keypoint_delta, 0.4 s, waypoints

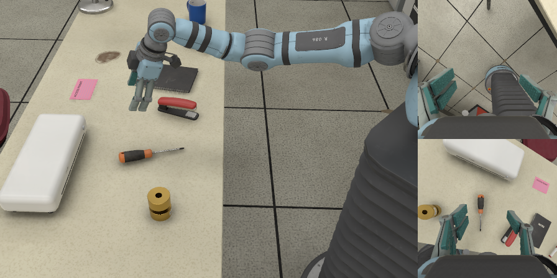R -193 690 914, -38 92 11, -27 -22 94, 80. L 312 712 166, 0 100 0, -68 0 73, 120. Camera 951, 0 68 73, 100 0 0

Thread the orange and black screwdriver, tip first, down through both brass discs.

R496510501497500504498497504 L500500500
